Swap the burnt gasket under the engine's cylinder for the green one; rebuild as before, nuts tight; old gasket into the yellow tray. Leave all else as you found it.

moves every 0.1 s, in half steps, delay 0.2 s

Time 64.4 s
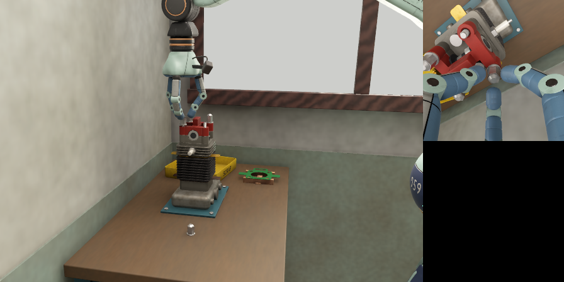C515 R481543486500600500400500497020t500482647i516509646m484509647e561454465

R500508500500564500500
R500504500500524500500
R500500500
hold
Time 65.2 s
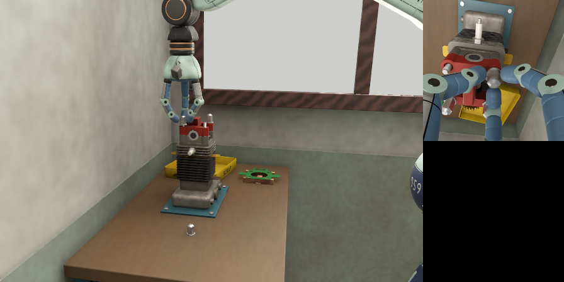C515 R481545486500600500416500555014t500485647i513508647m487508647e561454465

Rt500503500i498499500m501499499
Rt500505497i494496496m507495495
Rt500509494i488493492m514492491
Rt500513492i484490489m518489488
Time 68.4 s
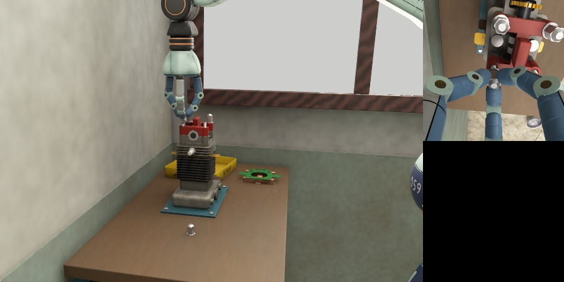C515 R481540486500600500584500446008t500489646i511506646m490506646e562453465

R496470469500522500500
R493482444500550500500i489494494
R491494427500578500500
R489500413500596500500i488494493m512492493
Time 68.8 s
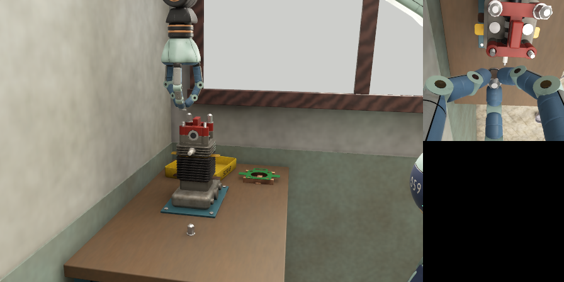C515 R481534479500600500571500430009t500488646i511506646m490507647e563450461

R490502407501606501500t500510495i486493492m514491492
R491510409501608501500t500511494i485492491m516491490
R491524414500606500500t500512494i484491491m517491490
R491546430500606500500
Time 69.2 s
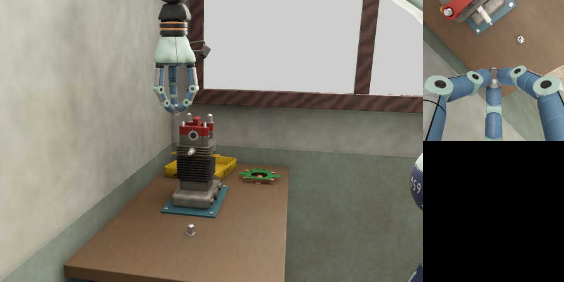C515 R478535459500600501502501400008t500489646i511506646m490506647e562449452

R495568446500608500500
R498582467500608503500
R498588486500602503500
R500594497500580500500
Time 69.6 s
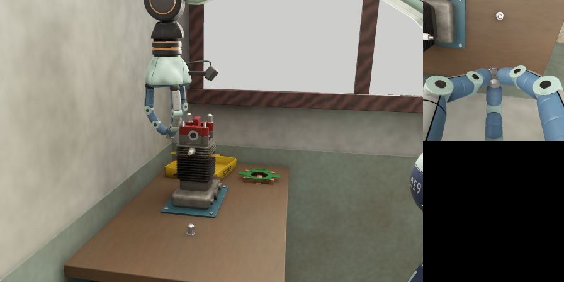C515 R477549447500600500429500430008t500489646i511506646m490507647e558455447

R500602500500556500500
R500602500499528501500
R501600501
R501594501
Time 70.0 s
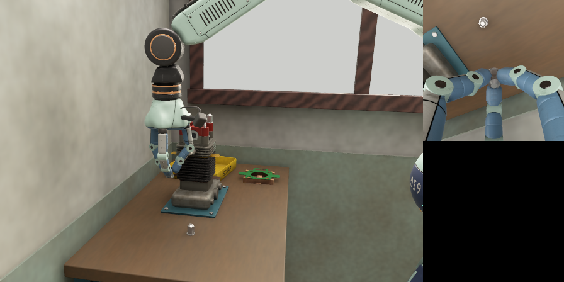C515 R477571447501600500406500467008t500489646i511506646m490507647e553466447

R500582500501500501500
R501570499
R500558500t500510495i486493492m513491492
R500544500t500508496i489495493m511493493
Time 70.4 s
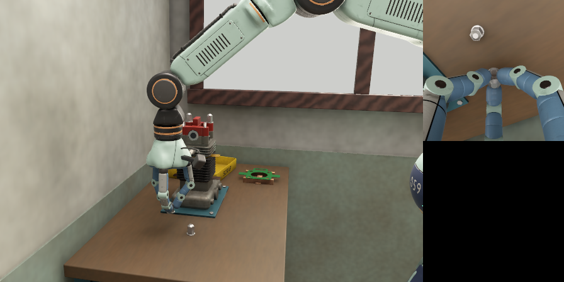C515 R477590447500600500405500468008t500489646i511506646m490507647e549478447

R500534500
R500520500i489495494
R500514500
R500506500
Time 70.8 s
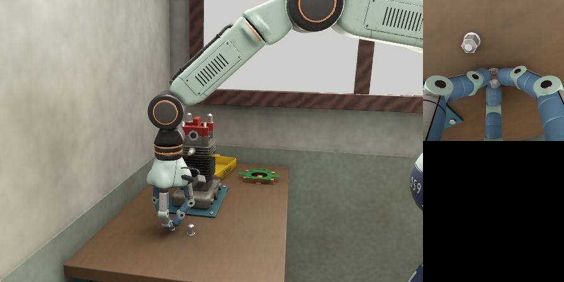C515 R477598447500600500405500468009t500488646i511507646m490506647e547484447

hold
Rt500509495i487493493m513492493
Rt500511495i486492492m515491492
Rt500508496i488494494m512493494
Rt500503499i496498498m504498498
Rt500499500i501501500m499501500
